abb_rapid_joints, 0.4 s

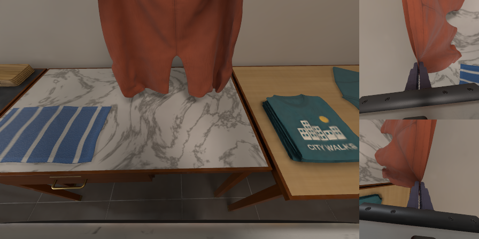R joints 131 15 -103 50 -81 80 -57, 676 -148 673, 64 1 -76, 76 2 64, 4. L joints 132 19 -103 55 -82 81 -54, 668 177 672, 64 2 -77, -77 -2 -64, 4. Torso joints 367. Base. Head 0 52. Camera 146 0 684, 62 0 -79, 0 -100 0
T_ROB_R: MoveAbsJ [130.6,14.9,-102.7,50.0,-80.9,80.3,-56.9], vmax, fine, tool0;
T_ROB_R: g_MoveTo 4.2;
T_ROB_L: MoveAbsJ [131.6,19.2,-103.0,54.6,-82.2,81.3,-54.1], vmax, fine, tool0;
T_ROB_L: g_MoveTo 4.1;
Set_torso [366.5];
Set_base [0.0,0.0,0.0];
Set_head [0.0,51.9];

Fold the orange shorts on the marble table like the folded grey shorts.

T_ROB_R: MoveAbsJ [130.7,15.1,-102.7,50.3,-81.0,80.2,-56.7], vmax, fine, tool0;
T_ROB_R: g_MoveTo 4.0;
T_ROB_L: MoveAbsJ [131.7,19.4,-103.1,54.9,-82.3,81.1,-53.9], vmax, fine, tool0;
T_ROB_L: g_MoveTo 0.0;
Set_head [0.0,51.7];
